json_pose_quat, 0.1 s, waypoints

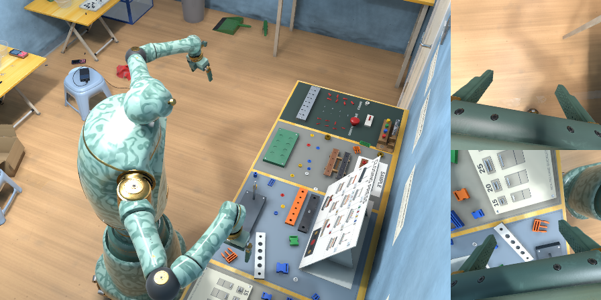R 398 -321 154, 1 -1 -100, -88 47 -1, 110. L 289 734 98, 17 19 -97, 73 -68 0, 110. Base. Camera 347 -1096 1479, 2 68 -73, 100 -3 1
{"right": {"position": [0.398, -0.321, 0.154], "rotation": [0.001, -0.514, 0.858, -0.005], "gripper": 0.110}, "left": {"position": [0.289, 0.734, 0.098], "rotation": [0.053, -0.910, -0.395, -0.118], "gripper": 0.110}, "base": [0.000, 0.000, 0.000]}

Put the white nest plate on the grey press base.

{"right": {"rotation": [0.001, -0.514, 0.858, -0.004]}, "left": {"position": [0.290, 0.734, 0.098]}, "base": [0.006, -0.037, 0.103]}
